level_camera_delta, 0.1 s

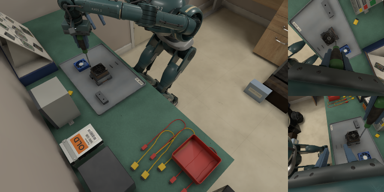R -242 548 844, 45 71 -54, -77 -1 -64, 47. L -293 550 684, -1 100 1, -100 -1 9, 29. Base. Camera 778, -1 82 58, 100 1 0

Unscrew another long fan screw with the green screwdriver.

R500500500 L501500501499559500471 B500500500
